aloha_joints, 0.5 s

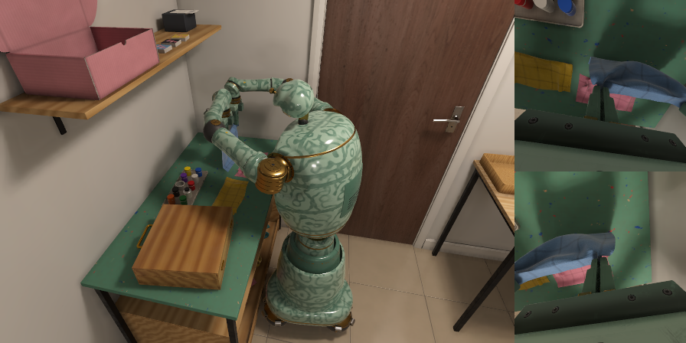R joints 116 26 -102 65 -113 111 -19, 628 -205 975, -1 -2 -100, 34 -94 1, 3. L joints 114 -4 -94 56 140 -113 118, 566 -49 978, -2 -1 -100, 36 -93 0, 3. Torso joints 234. Base. Camera -358 926 1750, 48 -64 -60, -81 -59 -2
[1.984, -0.077, -1.640, 0.975, 2.445, -1.967, 2.059, 0.02, 2.029, 0.459, -1.773, 1.133, -1.976, 1.943, -0.328, 0.03, 0.234, 0.000, 0.000, 0.000]

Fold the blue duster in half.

[1.899, -0.084, -1.670, 0.928, 2.219, -1.844, 1.955, 0.04, 1.908, 0.416, -1.717, 1.048, -2.001, 1.750, -0.264, 0.05, 0.234, 0.000, 0.000, 0.000]
